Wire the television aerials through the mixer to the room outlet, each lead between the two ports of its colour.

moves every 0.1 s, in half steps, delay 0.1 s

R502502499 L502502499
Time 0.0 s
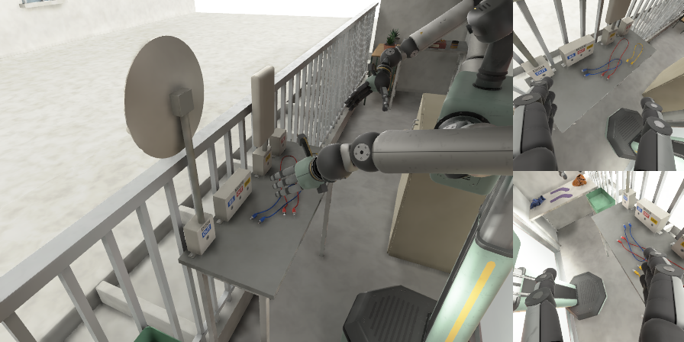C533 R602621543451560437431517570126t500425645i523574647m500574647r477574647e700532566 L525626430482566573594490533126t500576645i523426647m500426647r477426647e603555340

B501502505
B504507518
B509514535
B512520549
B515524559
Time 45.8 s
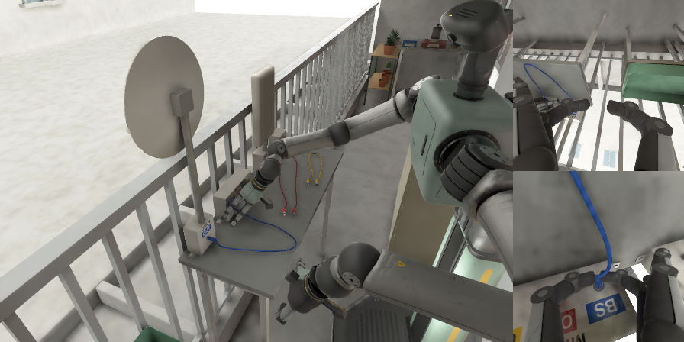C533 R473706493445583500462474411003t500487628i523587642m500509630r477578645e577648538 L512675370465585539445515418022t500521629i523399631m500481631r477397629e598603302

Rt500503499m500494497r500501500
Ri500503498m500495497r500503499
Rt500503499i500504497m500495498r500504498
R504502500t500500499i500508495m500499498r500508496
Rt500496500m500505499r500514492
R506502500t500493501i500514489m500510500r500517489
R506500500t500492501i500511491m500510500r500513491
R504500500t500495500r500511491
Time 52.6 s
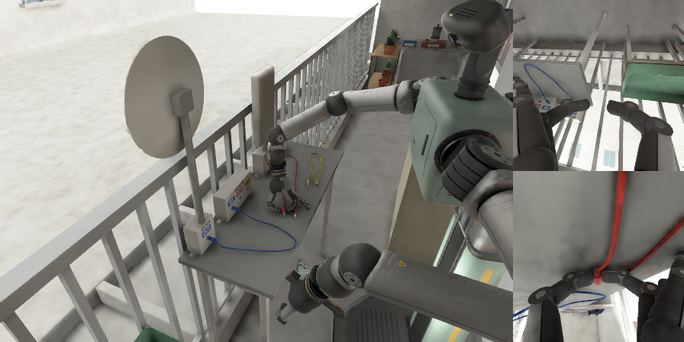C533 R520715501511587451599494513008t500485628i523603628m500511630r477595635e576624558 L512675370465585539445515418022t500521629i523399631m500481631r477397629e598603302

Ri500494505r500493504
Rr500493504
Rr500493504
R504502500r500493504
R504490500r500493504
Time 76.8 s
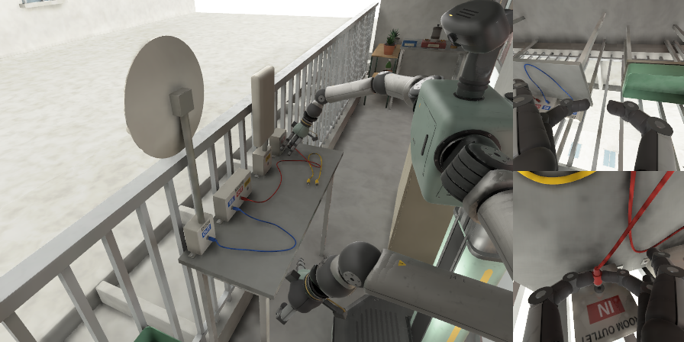C533 R537706618451587496462475411007t500485628i523577645m500510631r477578646e633614588 L512675370465585539445515418022t500521629i523399631m500481631r477397629e598604302

R496500500498498494500
R496500502496498492500
R494500502
R492500502
R496500502500500498500
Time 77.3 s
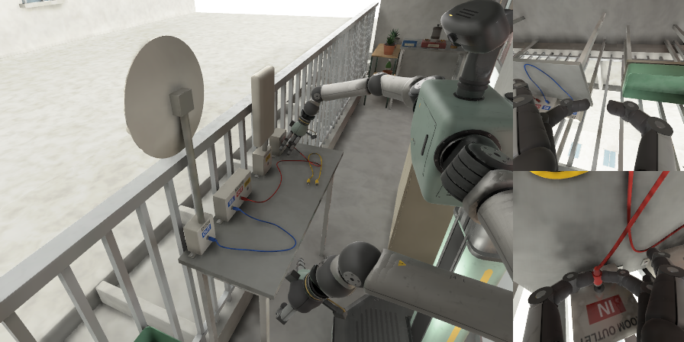C533 R536706619456589493462474411007t500485628i523577645m500510631r477578646e628615587 L512675370465585539445515418022t500521629i523399631m500481631r477397629e598604302

hold
hold
hold
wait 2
R498500498
R496500498
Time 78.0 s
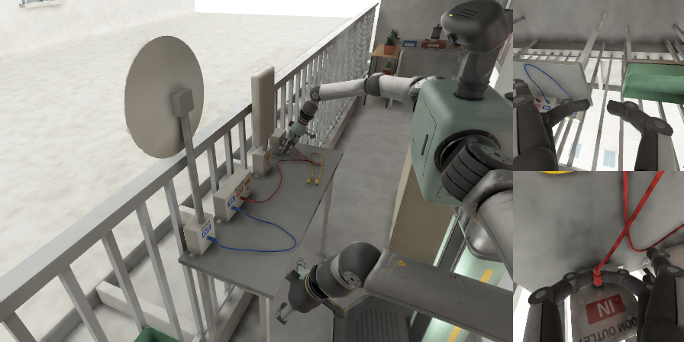C533 R535706619456590492462474411007t500485628i523577645m500510631r477578646e626616587 L512675370465585539445515418022t500521629i523399631m500481631r477397629e598604302

R494500500
R496502502
R498500502
R496500502
R494500502
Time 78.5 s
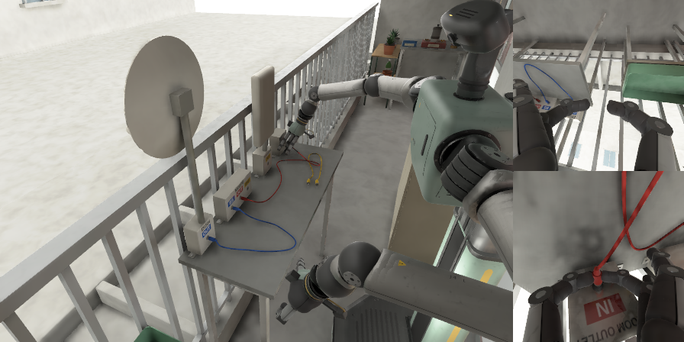C533 R534706619457590492462474411007t500485628i523577645m500510631r477578646e624616587 L512675370465585539445515418022t500521629i523399631m500481631r477397629e598604302

R494500502
R492498502t500513490m500481488
R490498502t500515489m500478485
Rt500517487m500475482
Rt500519485m500472478
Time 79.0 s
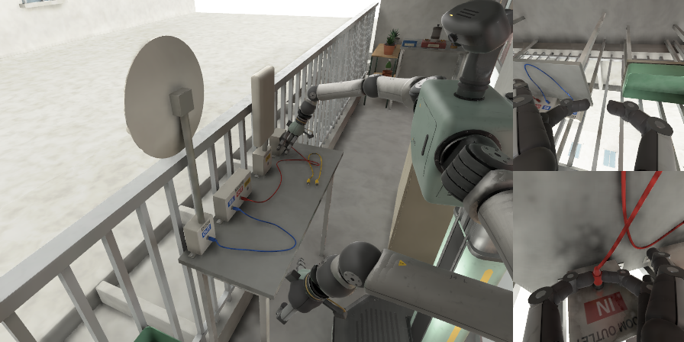C533 R533706620457590492462474411007t500485628i523577645m500510631r477578646e622616586 L512675370465585539445515418022t500521629i523399631m500481631r477397629e598604302

Rt500521483m500469475
Rt500522482m500468473
hold
R492498502
R488498503
R486498503
R484496503
R482496505
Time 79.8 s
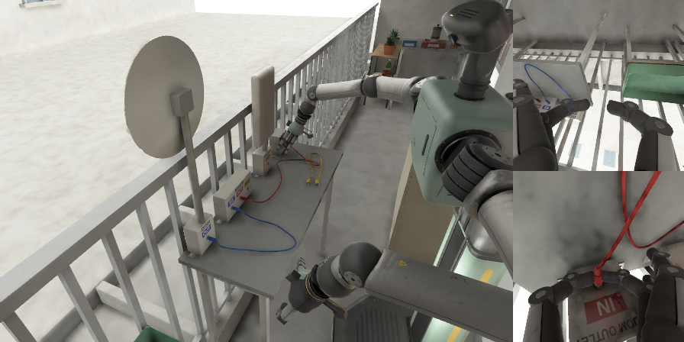C533 R532706620457590492462474411007t500486628i523577645m500511631r477578646e621617586 L512675370465585539445515418022t500521629i523399631m500481631r477397629e598604302

R482496505
hold
hold
hold
R492496500
R496498500
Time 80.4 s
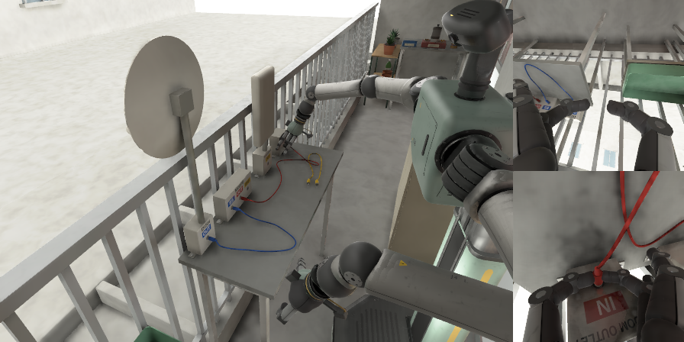C533 R532706621457590492461474411007t500486628i523577645m500511631r477578646e620617586 L512675370465585539445515418022t500521629i523399631m500481631r477397629e598604302

R500500498
R502500498
R502500496
hold
R502502496
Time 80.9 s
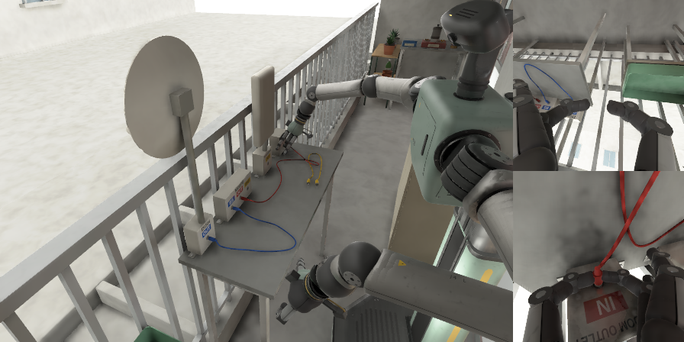C533 R532706621456590493462474411007t500486628i523577645m500511631r477578646e621617586 L512675370465585539445515418022t500521629i523399631m500481631r477397629e598604302

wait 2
R504502496t500512492m500481488
R506502496t500500499m500499500
Rt500499500m500500501
R508502496m500501500
Rt500499500m500501500
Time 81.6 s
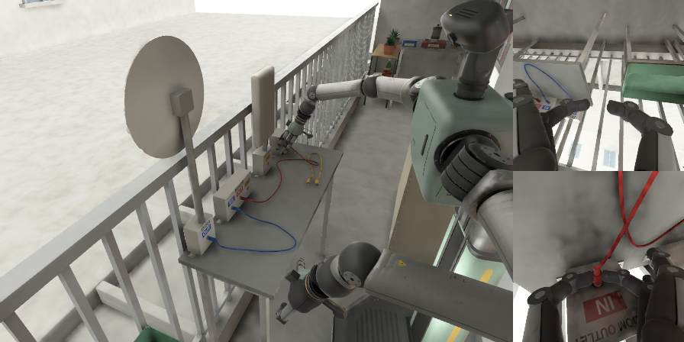C533 R532705620456590493462474411009t500484628i523577645m500511632r477578646e622617586 L512675370465585539445515418022t500521629i523399631m500481631r477397629e598604302

R506502498i500502499m500501499r500502499
R508490498t500496499i500503499m500505499r500503498
R512474493500498500500t500493500i500512494m500509499r500513492
R519452485500494502500i500514492m500507500r500515491
R525440477502488502500t500498501i500514492m500503500r500517490
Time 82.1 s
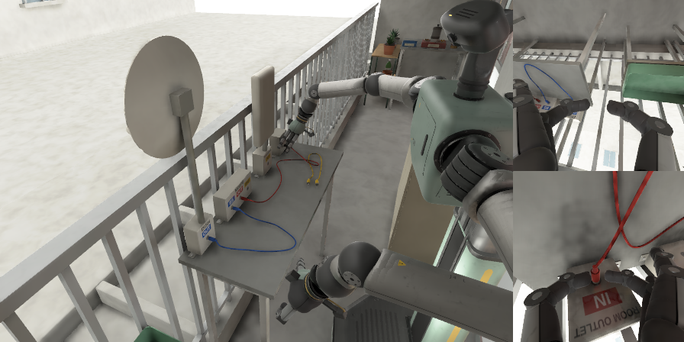C533 R534702619457590492463474411020t500480628i523584642m500518631r477584642e625615587 L512675370465585539445515418022t500521629i523399631m500481631r477397629e598604302

R524456459502470504500i500512492r500513491
R519482441502454506500i500509493r500509493
R517494435502446508500i500507494
R517494435502446508500i500505496r500503497
R519492433504444508500
